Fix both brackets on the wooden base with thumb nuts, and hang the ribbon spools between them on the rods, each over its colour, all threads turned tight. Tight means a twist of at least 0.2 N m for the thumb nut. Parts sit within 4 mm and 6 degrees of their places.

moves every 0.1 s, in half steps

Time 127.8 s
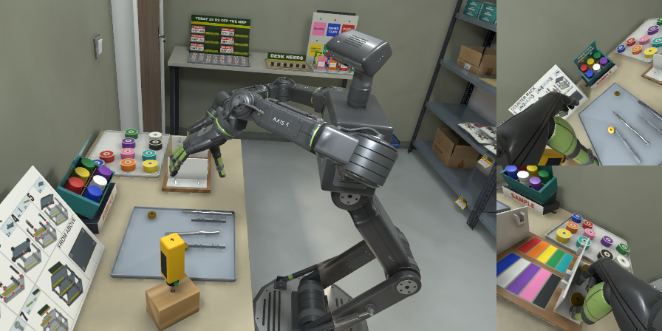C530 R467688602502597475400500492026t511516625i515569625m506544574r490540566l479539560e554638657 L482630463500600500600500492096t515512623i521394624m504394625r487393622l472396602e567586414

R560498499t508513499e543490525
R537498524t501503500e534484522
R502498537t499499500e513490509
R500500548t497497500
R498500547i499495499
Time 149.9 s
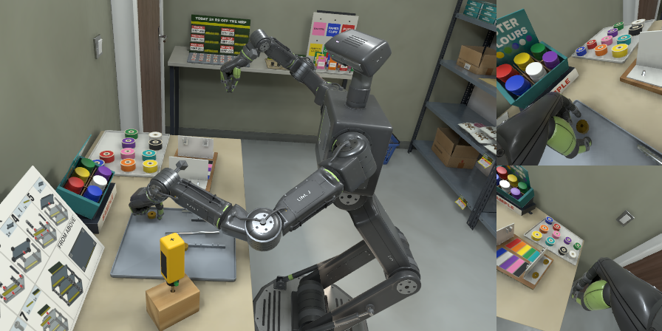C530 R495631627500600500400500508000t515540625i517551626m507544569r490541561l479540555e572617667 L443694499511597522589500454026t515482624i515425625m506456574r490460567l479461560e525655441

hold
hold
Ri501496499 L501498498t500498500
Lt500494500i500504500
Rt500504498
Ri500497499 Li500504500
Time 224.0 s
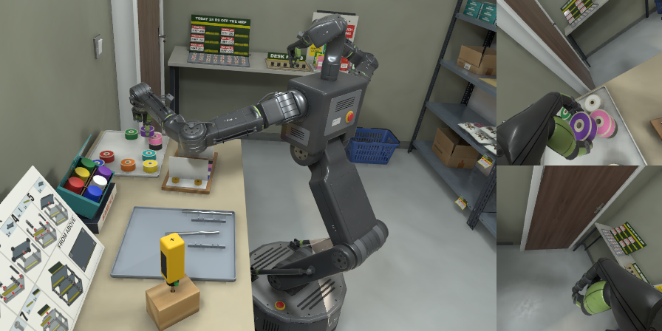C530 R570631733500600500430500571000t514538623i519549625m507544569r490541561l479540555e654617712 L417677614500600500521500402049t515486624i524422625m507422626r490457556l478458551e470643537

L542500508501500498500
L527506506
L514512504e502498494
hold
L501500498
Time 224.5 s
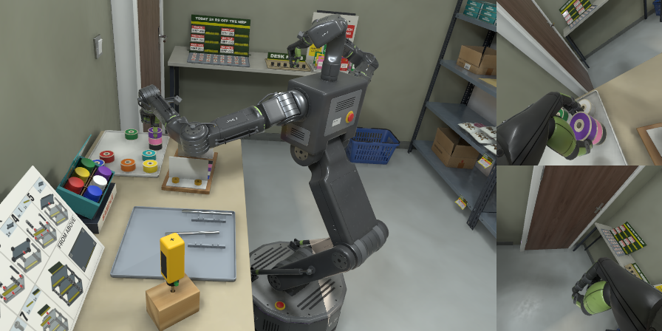C530 R570631733500600500430500571000t514538623i519549625m507544569r490541561l479540555e654617712 L423679615501600501521500402049t515486624i524422625m507422626r490457556l478458551e472642533

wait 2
L501500498t501492499i499504499m500504499
Lt500499500i500501500m500501500
Lt500502500i500498500m500498500
Lt500504500i500496500m500496500
L503492499500494500500t500510500i500489500m500488500r500501502l500501501
L503478499502484501500t500511500i500488500m500488500r500502505l501503503
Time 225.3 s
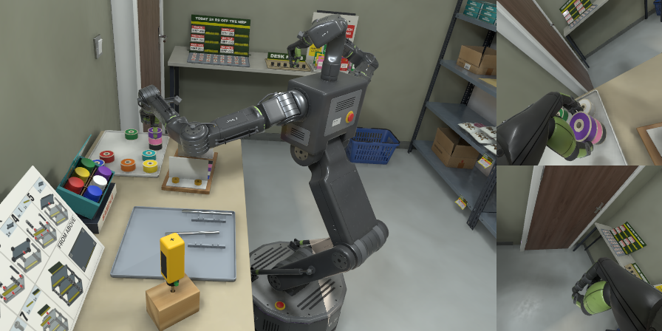C530 R570631733500600500430500571000t514538623i519549625m507544569r490541561l479540555e654617712 L423679615501600500523500403058t515491624i524418625m507417626r490457556l478458551e472642533

L501462498502474501500t500507500i500491500m500491500r500501504l500501504
L503456499500466500500t500502500i500497500m500497500r500502507l501502505
L501454498500462500500l501501506
L500454496500462500500l501501504
L498462492500462500500r500500502
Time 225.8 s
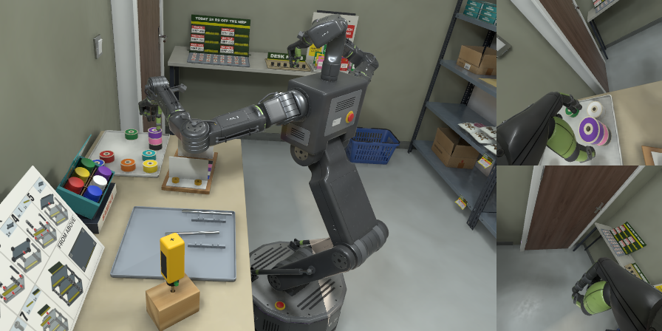C530 R570631733500600500430500571000t514538623i519549625m507544569r490541561l479540555e654617712 L423669615500600501551501414074t515498624i524409625m507409626r490460564l479461558e472638530

L496474483500462500500r500500502l500500501
L494486477500462500500l500500501
L491496470500462500500
Ri500501500 L488506464500462500500
L488512459500462500500
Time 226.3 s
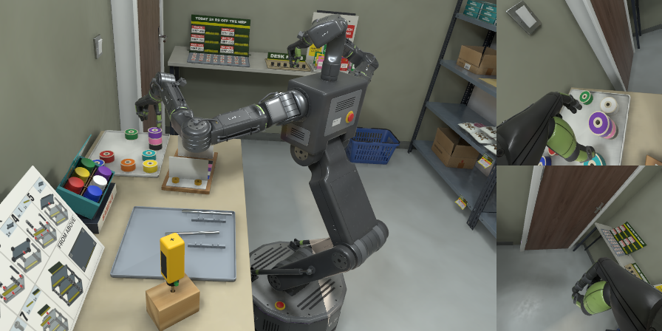C530 R570631733500600500430500571000t514538623i519549625m507544569r490541561l479540555e654617712 L420666608500600501578501438073t515498624i524409625m507409626r490460566l479461559e473635526

Rt501504500 L488514456500462500500
L487516458498462499500
Rt501504499 L487514458498462499500
L487514458500462500500
L487514458500462500500
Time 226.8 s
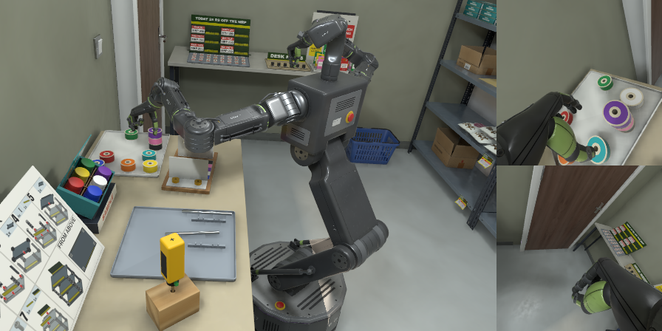C530 R570631733500600500430500571000t514538623i519549625m507544569r490541561l479540555e654617712 L416671597500600501595500469073t515498624i524409625m507409626r490460566l479461559e476633522

L487514458500462500500
Ri499502500 L487514458500462500500
L487514458500462500500
Rt501503499 L487516458497462501500
Ri500502500 L487514458497462501500
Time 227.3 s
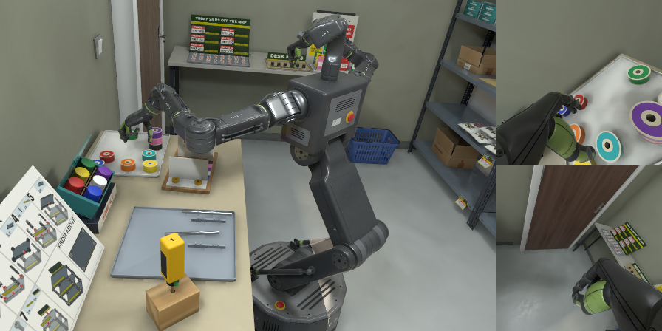C530 R570631733500600500430500571000t514538623i518549625m507544569r490541561l479540555e654617712 L412675586500600500600500505073t515498624i524409625m507409626r490460566l479461559e477633521

Ri500502500 L487514458500462500500
Ri500502500 L487514458500462500500
Ri500502500 L487514458500462500500
Ri500502500 L487514461500464500500
Ri500502500 L488514464500468500500
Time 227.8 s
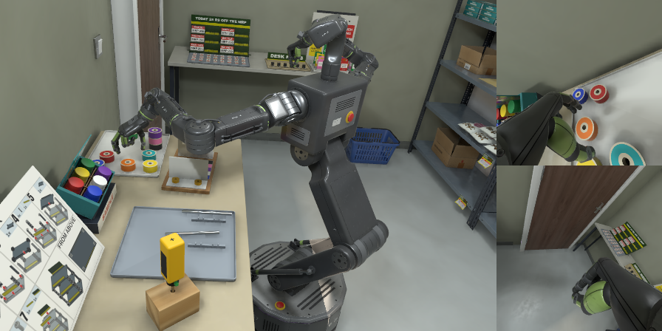C530 R570631733500600500430500571000t514538623i518549625m507544569r490541561l479540555e654617712 L408680575500600500592500539073t515498624i524409625m507409626r490460566l479461559e476634522

Ri500502500 L492514468498472499500
Ri500502500 L496518481497482501500
Ri500502500 L499524490499490502500
Ri500502500 L500518496
hold
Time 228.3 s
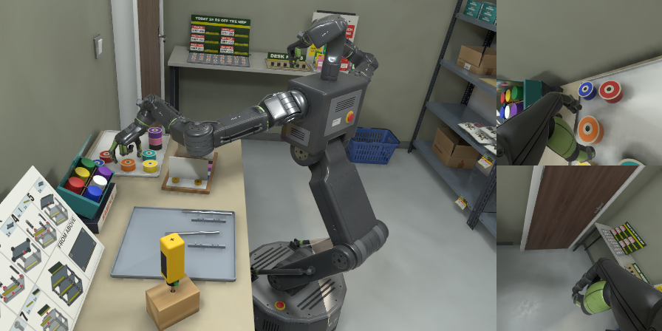C530 R570631733500600500430500571000t514538623i518549625m507544569r490541561l479540555e654617712 L406685570500600500585501553073t515498624i524409625m507409626r490460566l479461559e476637523

Rt500503499
hold
hold
L503512502t500495500i500505500m499505500
Rt501502499 L505524503501500498500e499500502
L505528503
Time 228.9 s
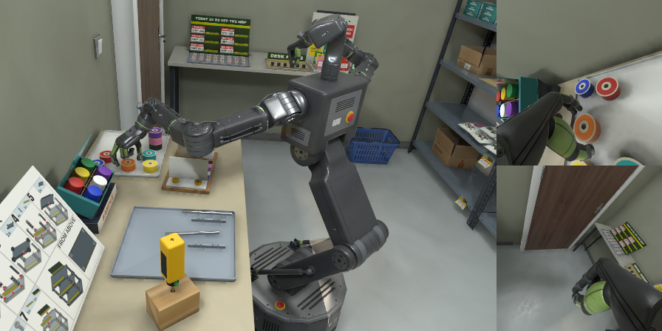C530 R570631733500600500430500571000t513538623i519549625m507544569r490541561l479540555e654617712 L406689570501600500585500553065t515494624i524414625m506413626r490460566l479461559e476637523

L502520501502500501500t500496500i500505500m500505500
Rt501503499 L503516499t500496500i500505500m500505500
L503508499t500496500i500505500m500505500
L503504499t500496500i500505500m500506500
Lt500496500i500505500m500506500
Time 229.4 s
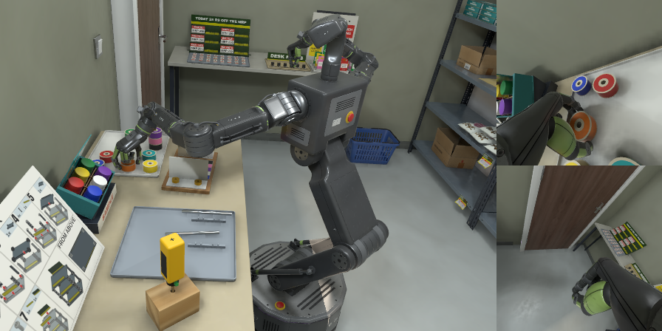C530 R570631733500600500430500571000t514538623i519549625m507544569r490541561l479540555e654617712 L406693571500600500585500553053t515488624i524420626m506420626r490460566l479461559e476638523

L501500498t500496500i500505500m500506499
Lt500501500i500505500m500501499
L503498499t500496500i499501500m500502499r500500499
L503494499t500490499i499503499m500504499r500500497l500499498
L500476500500502500500t501483498i499505499m500507499l501500497
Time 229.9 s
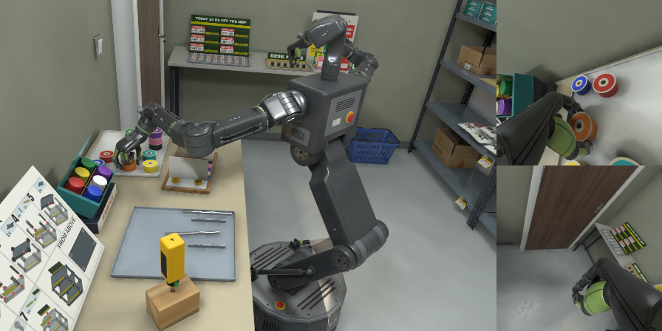C530 R570631733500600500430500571000t514538623i519549625m507544569r490541561l479540555e654617712 L406692571500600500585500553050t515487624i524423625m506423625r490460565l478461558e476638523

Ri500502500 L496456500500506500500r500500497l501499497
L481456500500516500500t501485498i500508499m500509498r500500497l501499498
L468466501500528500500r500500497l501500498
L460478503500534500500r500500497l500500498
L456488502501536503500i499508499r500500497l500500498
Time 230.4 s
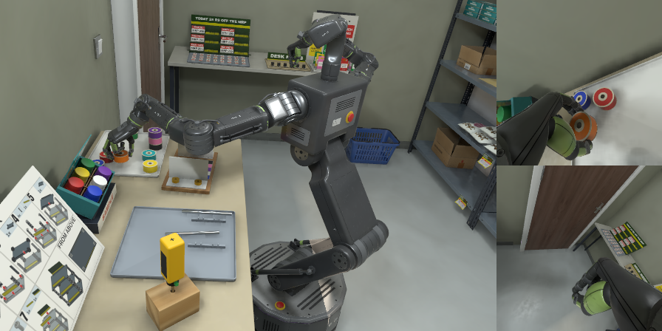C530 R570631733500600500430500571000t514538623i519549625m507544569r490541561l479540555e654617712 L399684571501600500594499533048t515487624i524423625m506423625r490460560l479460555e475636523

Ri500502500 L456494502501538503500
Ri500502500 L457494501500538500500r500499497l500499498
Ri500502500 L458492502500536500500
Ri500502500 L460492503501536503500
Ri500502500 L463494502501532503500t501485498r499499499l500499498
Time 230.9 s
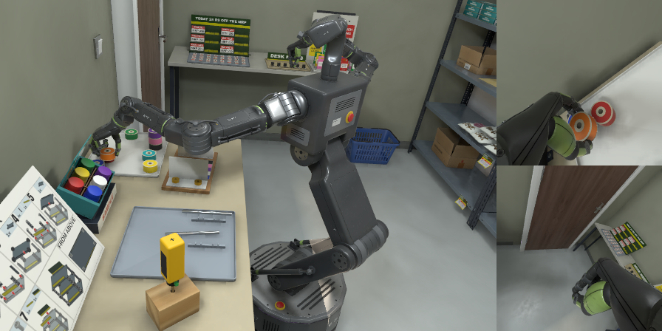C530 R569631733500600500430500571000t514538623i519549625m507544569r490541561l479540555e654617712 L386683572500600500600500499048t515487624i524423625m506423625r490459557l479459552e474637526

Ri500502500 L468494501500528500500
Ri500502500 L477498502500520500500
Ri500502500 L487502501501512503500r500499499
L496504500499506502500
hold
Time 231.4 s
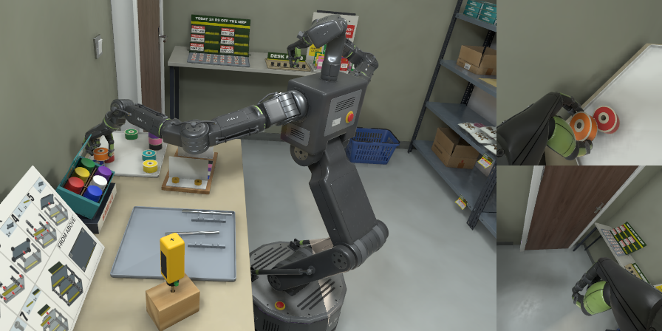C530 R570631733500600500430500571000t514538623i519549625m507544569r490541561l479540555e654617712 L381684572500600500599500486048t515487624i524423625m506423625r490458556l478458551e472639531

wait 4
L503496499
hold
hold
L505496522
L508498543
L508498550
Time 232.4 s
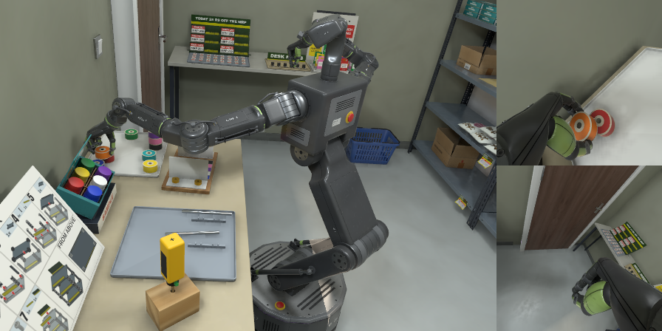C530 R570631733500600500430500571000t514538623i519549625m507544569r490541561l479540555e654617712 L382684577500600500599500486048t515487624i524423625m506423625r490458556l478458551e471640533

L506500542502500501500
L506506528
L505510510
L503506502
hold
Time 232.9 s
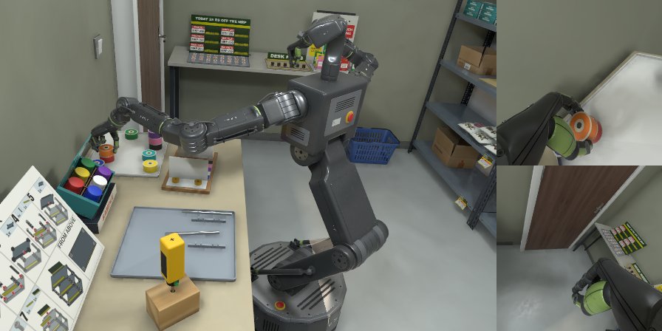C530 R570631733500600500430500571000t514538623i519549625m507544569r490541561l479540555e654617712 L383686583500600501599500486048t515487624i524423625m506423625r490458556l478458551e470642536

hold
L503500499t500489499i499505500m500506499
Lt500496500i500502500m500502500
Rt501504499 Lt500501500i500499500m500499500
L501498498500502500500t500503500i500497500m500497500
